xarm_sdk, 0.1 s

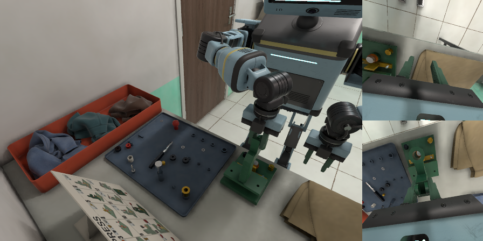R 538 31 218, 0 0 -100, 4 100 0, 26. L 420 211 119, -1 0 -100, 4 100 0, 44. Base. Camera 1033 134 701, -59 -50 -64, -61 79 -5
right.set_servo_cartesian([537.6, 30.8, 218.4, -179.9, 0.1, 177.9])
right.set_gripper_position(201)
left.set_servo_cartesian([420.1, 210.8, 119.1, -179.8, -0.5, 177.4])
left.set_gripper_position(340)
base.move(0.0, 0.0, 0.0)

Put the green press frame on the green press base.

right.set_servo_cartesian([536.6, 30.9, 216.4, -179.9, 0.4, 177.9])
right.set_gripper_position(0)
left.set_servo_cartesian([419.6, 210.8, 119.3, -179.8, -0.4, 177.4])
base.move(-0.1, 0.0, 0.0)
